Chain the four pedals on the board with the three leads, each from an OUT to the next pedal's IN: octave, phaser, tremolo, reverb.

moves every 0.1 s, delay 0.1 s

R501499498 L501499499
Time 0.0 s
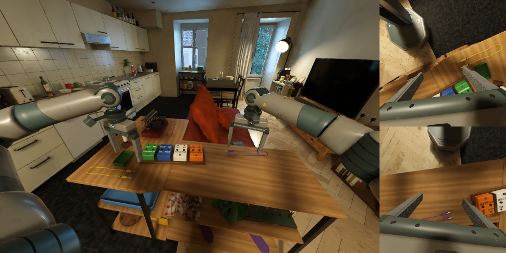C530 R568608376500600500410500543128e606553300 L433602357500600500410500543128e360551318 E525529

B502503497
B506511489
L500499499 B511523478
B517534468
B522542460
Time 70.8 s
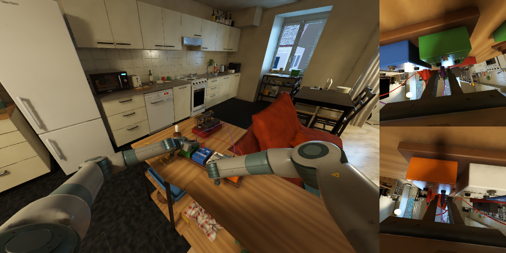C530 R568644396559543568425500566028e584566309 L513644438562542566427500568028e403609343 E525529

R488487484 L487487485
R483479478 L482479478500501500500
R481468475 L479469476
R481458476500500500504 L481458476500501500504
R485445480 L485445480
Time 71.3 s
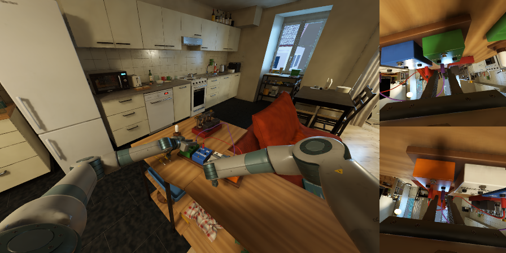C530 R563637390559543569424500565031e584559309 L507637432562542566427500569028e393604340 E525529

R489437482500500499503e505459495 L488436483500500500503
R491432485 L490431485
R492433486 L492433486
R493444489 L494444488
R495458492 L495459491
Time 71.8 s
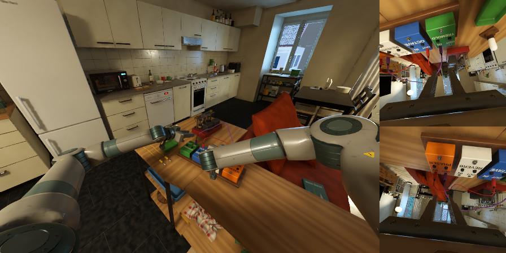C530 R558615384559542569424500565035e586545307 L503615426562542566427500568034e387594340 E525529

R498475495 L497475495
hold
hold
hold
L501498498
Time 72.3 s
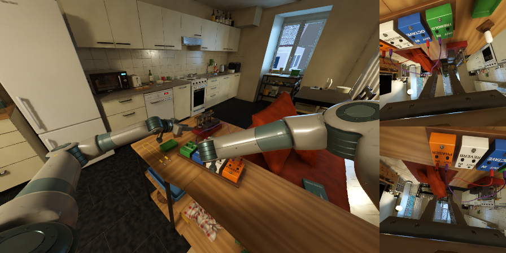C530 R557605382559542569424500565035e586537305 L501605424562543566427500569034e385589340 E525529

hold
hold
B500503499
B499509498
B498516497
B498522495
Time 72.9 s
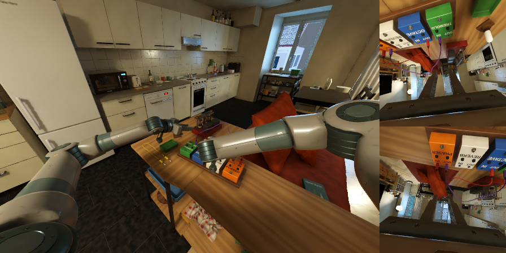C530 R557605383559542569424500565035e584537306 L501605424562543566427500569034e383589341 E525529

B498529493
B497535492
B496540491
B496544490
B496549489
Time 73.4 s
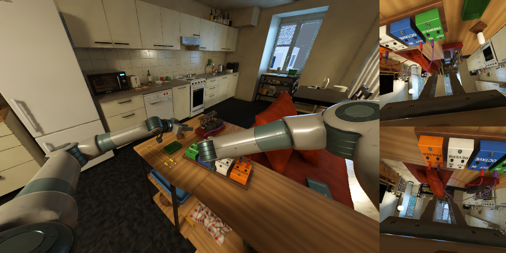C530 R557605383559542569424500565035e586537305 L501605424562543566427500569034e385589340 E525529

B495554488
R500499499 B495558487
B495561486
B495563485
B495565485
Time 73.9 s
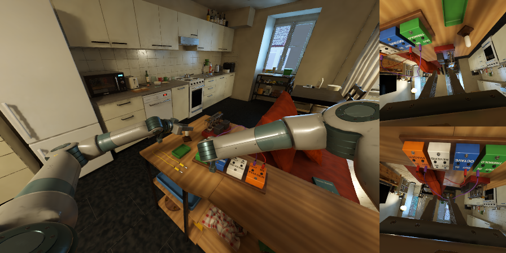C530 R557605383559542569424500565035e583537306 L501605424562543566427500569034e383589342 E525529

B494567485
B494568485
B494568484
B495567484
B495566485
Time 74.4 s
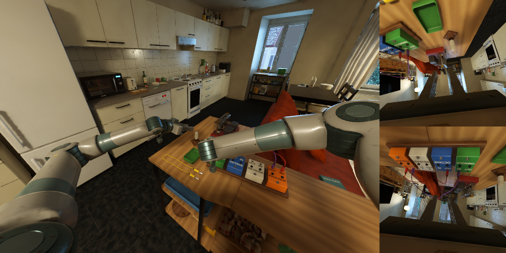C530 R557605382559542569424500565035e584537306 L501605424562542566427500569034e383589343 E525529

B495564486
B495562486
B495559486
B495556487
B495552488
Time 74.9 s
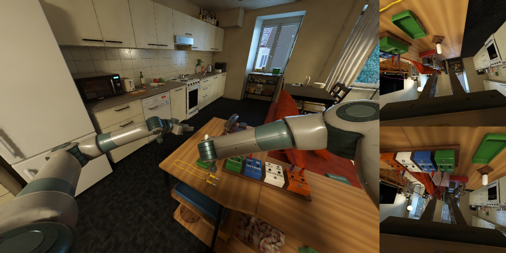C530 R557605382559542569424500565035e584537305 L502605424562543566427500569034e384589342 E525529

B496547489
B496542490
B497537492
B497531493
B498525494
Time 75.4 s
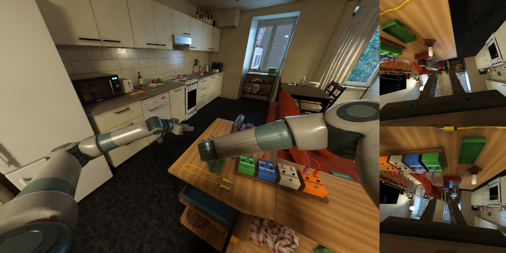C530 R557605382559542568424500565035e587537305 L502605424562543566427500569034e386589340 E525530

B498519496
B499512497
B499506499
hold
hold
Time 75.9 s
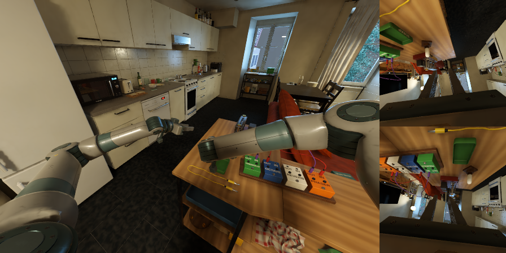C530 R557605382559542568424500565035e587537305 L502605424562542566427500569034e386589340 E525529

hold
hold
hold
E488504
E462513
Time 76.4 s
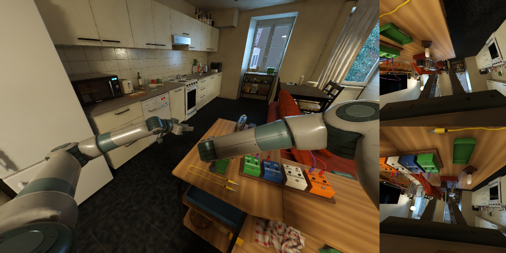C530 R557605382559542569424500565035e586537305 L501605424562543566427500569034e385589340 E525529

E432523
E413529
E415528
E438521
hold
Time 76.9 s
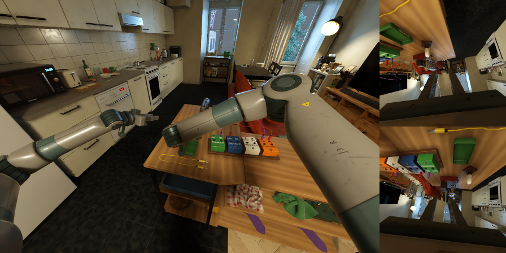C537 R499602393531542585406500534035e553535331 L432602413535543584408500538034e353587293 E505536

hold
hold
hold
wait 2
R506501499499503502500 L509502495499503502500
R512503500497507504500 L518506491498507504500
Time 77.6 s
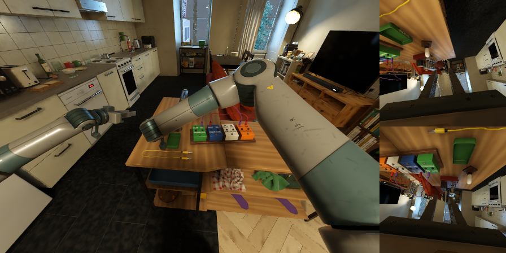C539 R486601393524542587404500527035e545534335 L417602407528543586405500531034e348586281 E500538

R522508502495513507500 L534512484495514507500
R529512503493518510500 L548519478493520509500
R535516503491523512500 L558523472492524512500
R538518503490525514500 L562526469491526513500
R539518504489526514500 L563527468490528514500
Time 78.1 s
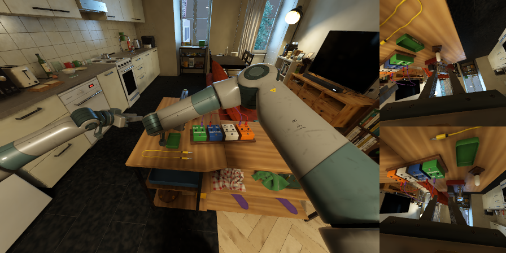C539 R495606394536553577412493547035e550539337 L433608400540552575414493551034e351584286 E500538

R537519504489527514500 L563528469490528514500
R537519505489527514500 L562529469490529514500
R535520505489527514500 L560529469490528514500
R534520506489527515500 L559529469490529513500e532499540
R533520506489527515500 L559529469490528514500
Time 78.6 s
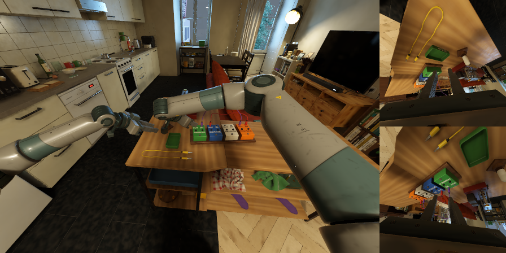C539 R509614396548571551437487577035e557547338 L457620388553570549442487581034e360584300 E500538

R532519506489527514500 L558529470490528514500
R532521506490526514500 L556529470490528514500
R531525506490526514500 L553533472490527513500
R529532505490525514500 L549536475491525512500
R527540505491524513500 L545542479492522511500
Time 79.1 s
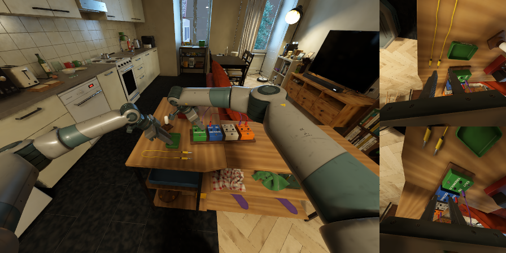C539 R520622398547585525468490594035e562553339 L476631377552583521475491596034e374584313 E500538

R524545504491521511500 L539544483493519510500
R520540504493517509500 L531539487495515508500
R515531502495513507500 L522530491496511506500
R509518501 L513517494498507503500
hold
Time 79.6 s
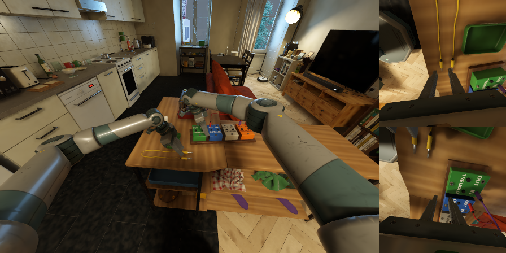C539 R529637400537593502497499600035e563564339 L491647371543590500501499600034e391589323 E500538

R502502499
L501500499
hold
hold
hold
L501508499500502500500e504501502
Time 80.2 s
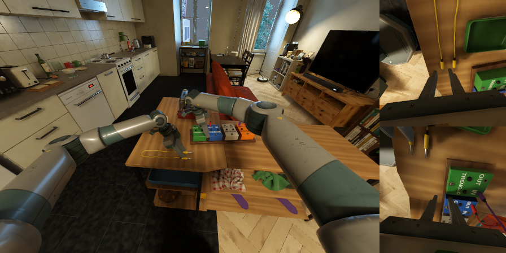C539 R530640401536593500500500600035e564565339 L492649370542591498504500600034e393590324 E500538

L501517499500505500500
L501527499500506500500
L501530499500505500500
L501525499
L501517499
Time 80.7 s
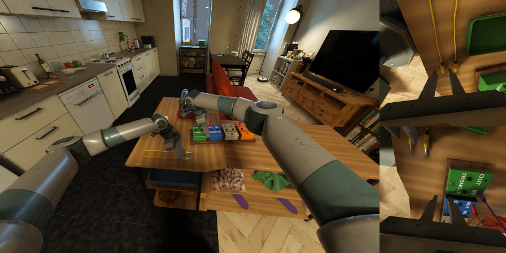C539 R530640401536593500500500600035e564565339 L493656370542591496509500600034e395593324 E500538

L501509499
hold
hold
L500501499501500501466
hold
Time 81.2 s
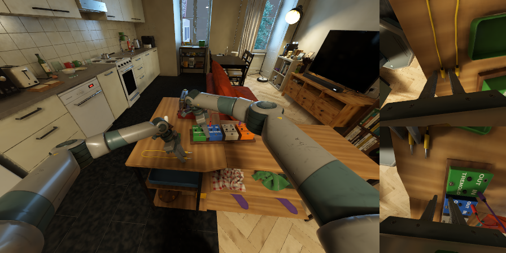C539 R530639401536593500500500600035e564565339 L493661371542591496510500599034e395595324 E500538

hold
L501501500500500500500
hold
hold
hold
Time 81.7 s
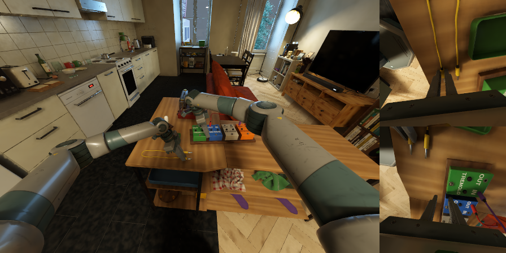C539 R530640401536593500500500600035e564565339 L493661371542591496510500599012e395595324 E500538

R498500497 L501496500
R495501496 L501490499
R489502492 L500482494
R482503488 L499476486
R473504482 L497477471
R466505479 L496482457
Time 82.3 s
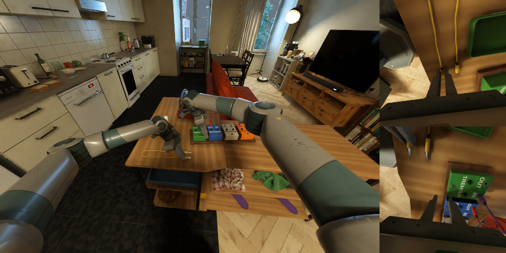C539 R527640399536593500500500600035e563566339 L492657369542591496510500599012e394593323 E500538

R460505477 L495488445
R457506476 L494492440e476500485
R454508474 L495495444e478500486
R454511474 L496496452
R455514474 L498497468
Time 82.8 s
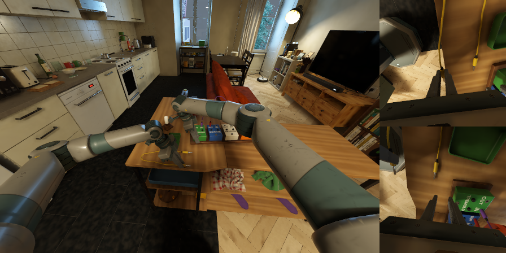C539 R512643391536593500500500600035e554568339 L490652350542591497510499599012e385592319 E500538

R458515476 L500498481
R466514480
R475511485 L501499496
R485506491
hold
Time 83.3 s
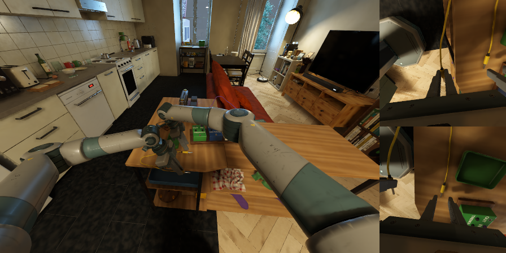C539 R496649383536593500500500600035e543572337 L490651342542591496510500599012e382592317 E500538

R498500497
hold
hold
hold
hold
R501504499500504500500
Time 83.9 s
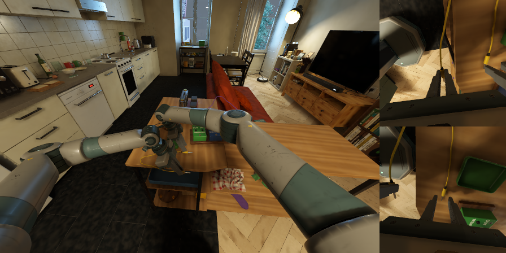C539 R494650382536593500500500600035e541572337 L490651342542591496510500599012e382592317 E500538

R501510499500507501500
R501518500500510501500
R501524500500510501500
R501525500500508500500
R501522499
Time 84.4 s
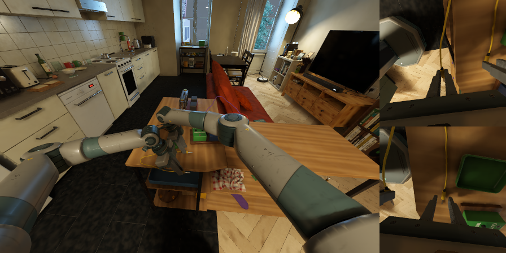C539 R494655382535594496510500600035e539576336 L490651342542591496510500599012e382592317 E500538

R501516499
R501510499
hold
hold
hold
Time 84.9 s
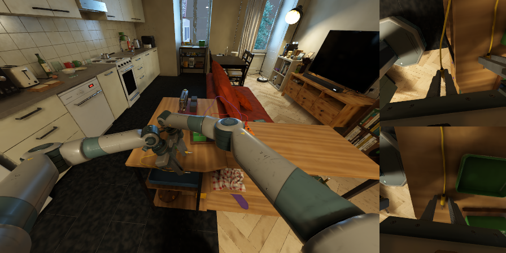C539 R494661382535593495513500599035e536580335 L490651342542591496510500599012e382592317 E500538

R501501498500500500465
hold
hold
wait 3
R502494499 L502497499
R504485500500500501500 L503493500
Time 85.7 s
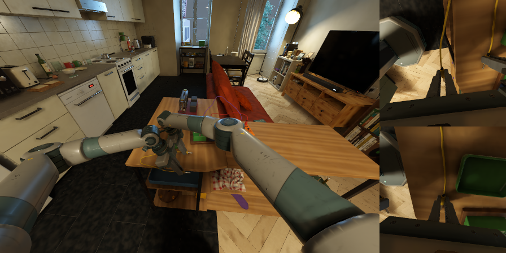C539 R494661382536593495513500599012e536580335 L490651342542591496510500599012e382592317 E500538

R506469501 L506488501
R509455503501501501500 L508483503501500501500
R514451506503503503500 L509480507503502504500
R518454510505505507500 L509480512506505507500
R525464518509509512500e553484508 L509480521510509512500
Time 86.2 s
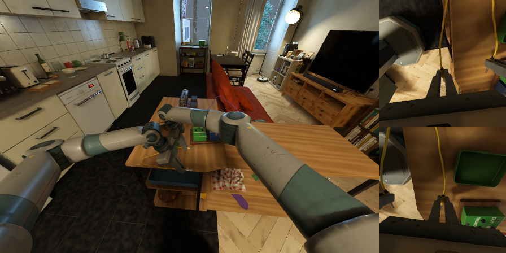C539 R497648384534594497514498599012e545571338 L492646344540592497511498599012e386588320 E500538

R530473525513512517500e566492506 L508482528513512517500
R533480529516514520500 L507481533516514520500
R535482531517514522500 L506481536517515522500
R535482532518515522500 L506480537518515523500
R536481532518515522500 L506480537518515523500
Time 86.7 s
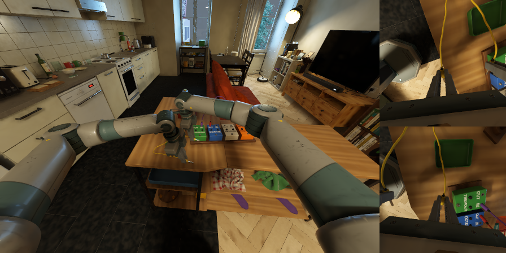C539 R507639393514599509530487595012e568568338 L494640354521597508528486595012e397579329 E500538

R536481532518515522500 L506479538519515523500
R538480532518515522500 L507478540519515523500
R542478530518515523500 L508476543519516522500
R546475527518515523500 L510474546519516522500
R551473524518515523500 L511471550519516522500e548468509
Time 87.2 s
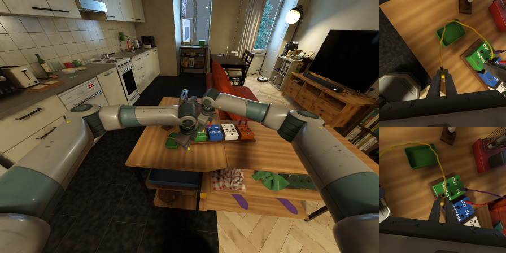C539 R521632406489594533554478581012e596571332 L497632370495595530553477582012e416565337 E500538

R555470521519515522500 L512469553519516523500e547467506
R557469519519515522500 L513467556519516523500e547468504
R558468518519515522500 L513467556518516523500
R559466519518515522500 L514465557518516522500
R560467518518515522500 L514466556519516522500
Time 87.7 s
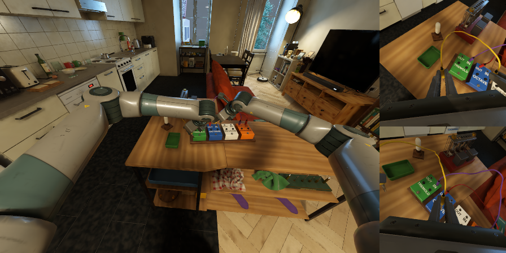C539 R542620415472576559576479562012e622577317 L502620391477580556576479561012e434552340 E500538

R560466518518516522500 L514466557519516522500
R560467517519515522500 L515467556519516522500
R556472517518514521500 L515472553518515521500
R551482516516513519500 L513481548516514518500
R537502514512510514500e508524480 L510501537512511513500
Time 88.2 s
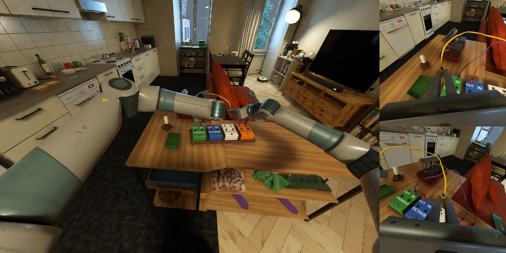C539 R568608423468547582592494539012e639587297 L508608416471552580592494538012e451546339 E500538

R523522512508507509500 L505521527508507508500
R511538508 L502539516504504504500
R504545506 L500547509e513533500
R501541503 L500542504
R499531501 L499532502
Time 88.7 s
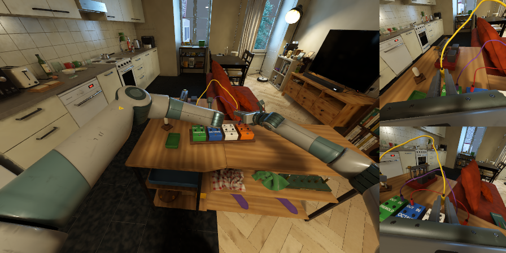C539 R576618427470536588595501532012e638597293 L511618425473542586595500530012e456556339 E500538

R499518500 L499519500
hold
R498502499
hold
L499500498
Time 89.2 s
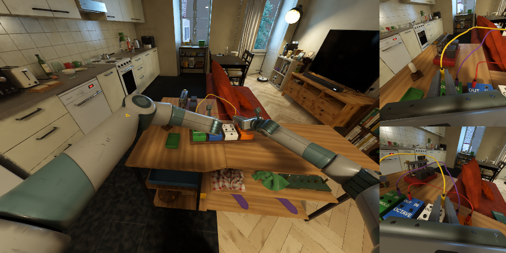C539 R576625428470536589595501531012e637600293 L511625426473542587595500530012e457559339 E500538

R499499499
hold
hold
R498498499 L498499499
R497498499 L497499499
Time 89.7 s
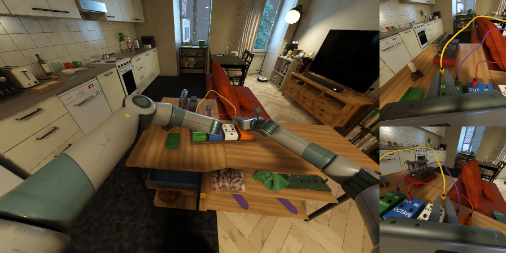C539 R576625428470536589595501531012e637600293 L511625426473542587595500530012e457560339 E500538

hold
hold
hold
R499499499
hold
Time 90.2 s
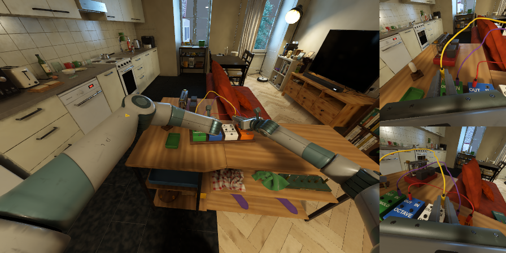C539 R576625428470536589595501531012e637600293 L510625426473542587595500530012e457560339 E500538

hold
hold
R498501503 L498502502
R498504506 L498505506
R497509511 L498510510
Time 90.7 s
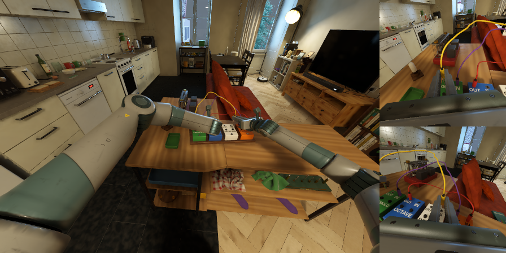C539 R576625428470536589595501531012e637600294 L510625426473542587595500530012e457560339 E500538

R497513513501500499500 L498513512
R497515510 L498515509
R498516506 L498516505
R499515502 L498515501
R499513500 L499512499
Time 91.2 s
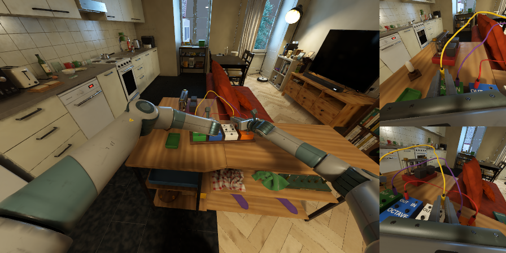C539 R575631433470536589595500532012e633603296 L510631430473542586595500530012e459565338 E500538

R499509499 L499510499
R499507499 L499508499
hold
hold
hold
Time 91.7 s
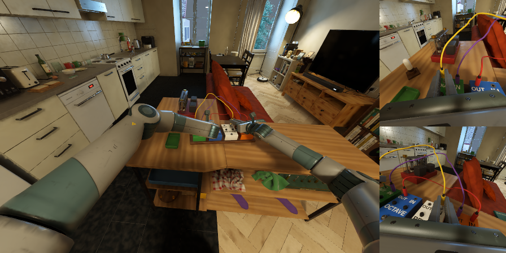C539 R575635433470535589595500532012e632605296 L510635430473542587595500530012e459568338 E500538

hold
hold
hold
hold
R499498498
hold
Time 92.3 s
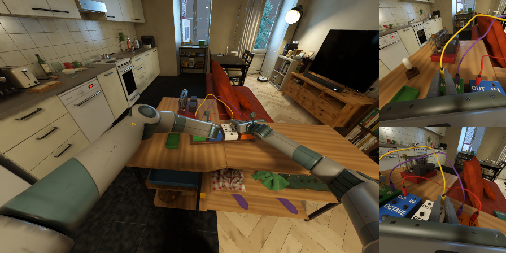C539 R575635433470535589595500532012e632605296 L510635430473542587595500530012e459568338 E500538

hold
hold
hold
hold
R499501499 L498501498
R499504499 L498504498
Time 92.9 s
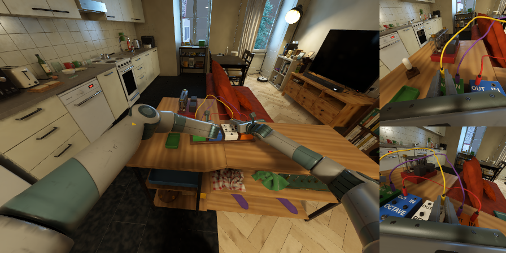C539 R575635433471535589595500532012e632605296 L510635430473542587595500530012e459568338 E500538

R499508499 L498509498
R499511499 L498513498
R499515498e496503503 L498515499
R499519499e496503503 L498518499
R499521499e495505502 L498520498
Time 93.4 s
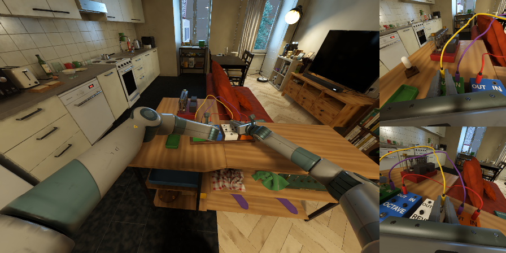C539 R575638434470534589595500532012e631607296 L510639431473541587596499530012e460572338 E500538

R499522499498500499500e494507502 L498520498
R499525499e493509501 L498522498
R499524499e494508501 L498521498
R499517499e495505501
hold
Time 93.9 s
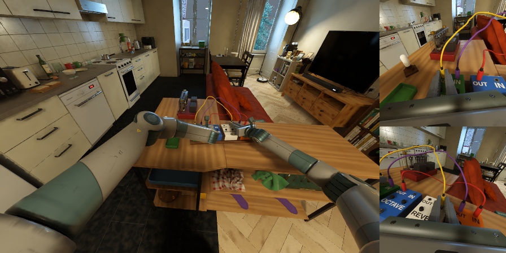C539 R575641435470532590595500532012e629610298 L510642432473539588596499530012e462575338 E500538

hold
hold
hold
R499511499 L498511498
R499506499 L498506498
R499500499 L498500498
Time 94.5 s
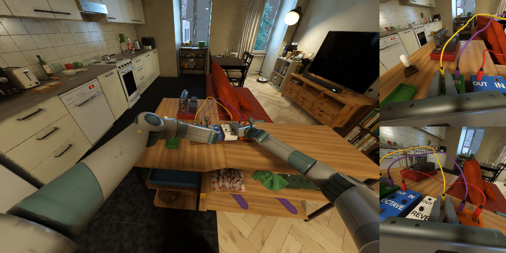C539 R575641435470533590595500532012e629610297 L510642432473539588596499530012e462575338 E500538

R499495499 L498496498
R499494499 L498495498
hold
hold
hold
